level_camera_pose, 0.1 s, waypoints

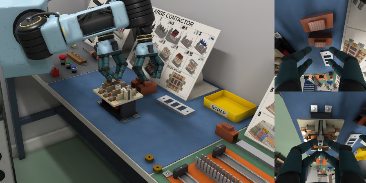R -66 551 1156, 24 91 -33, 78 2 62, 11, tips 18 -13 131, 19 15 131, -19 7 128, -19 -7 128. L 64 600 1271, 16 93 -34, 90 0 43, 43, tips 19 29 131, 19 -30 131, -19 -30 131, -19 29 131. Base. Camera 681, 1 47 88, 100 -3 0
R484638539524591467578502562011t500500500i500500500m500500500r500500500 L516650568516593466590500543043t500500500i500500500m500500500r500500500 B500500500

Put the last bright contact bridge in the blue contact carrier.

R484639539524591466578503563000t500507498i500490496m500498499r500501500 Lm500502500 B501500500
